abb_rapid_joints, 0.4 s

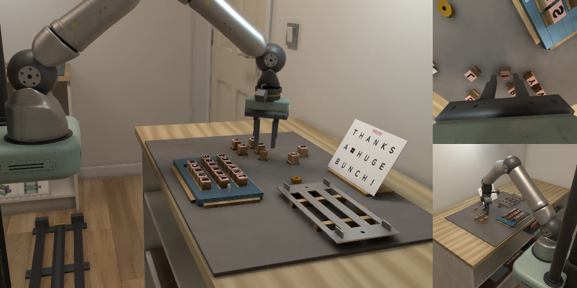R joints 4 44 -15 86 14 51 98, 612 -141 58, 0 0 -100, -85 53 0, 34. Torso joints 521. Base. Camera 140 -1156 411, 30 90 -31, 95 -30 3
MoveAbsJ [3.6,44.3,-15.4,86.4,13.9,51.2,98.1], vmax, fine, tool0;
g_MoveTo 34.0;
Set_torso [521.4];
Set_base [0.0,0.0,0.0];

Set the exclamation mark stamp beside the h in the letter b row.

MoveAbsJ [3.8,46.6,-14.9,86.8,14.6,48.5,97.7], vmax, fine, tool0;
Set_base [0.0,0.1,0.0];
